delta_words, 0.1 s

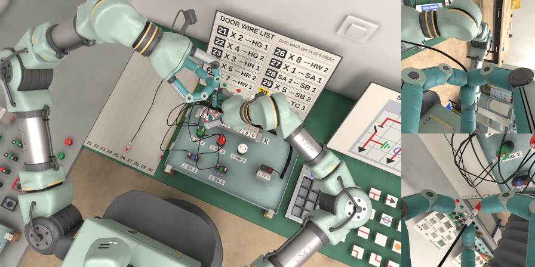R 35 912 316, -55 80 25, 2 32 -95, 34, tips 0 -25 133, 21 12 133, -21 12 132. L 27 627 276, 78 53 -34, 61 -77 19, 0, tips 0 5 133, 6 -5 133, -9 -5 130. Base. Camera 1196, 0 96 27, 100 0 0

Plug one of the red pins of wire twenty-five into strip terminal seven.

R near 1 close 7t500504499i496498498m504498499 L right 0t500495496i494505495m501501499 B500500500
